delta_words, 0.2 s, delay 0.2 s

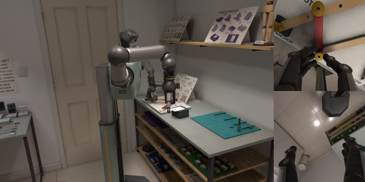R 162 426 1183, 0 100 -1, 20 1 98, 126, tips 0 -75 145, 23 74 147, 0 74 147, -23 74 147. L 123 729 2264, 0 100 -1, 79 0 -61, 20, tips 0 18 145, 23 -13 145, 0 -19 147, -23 -13 146. Base. Camera 800, -1 27 96, 100 5 0

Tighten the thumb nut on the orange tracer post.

R right 0 L down 1 near 1 cw 32 close 2t500501500i500499500m500501500r500500500 B500500500
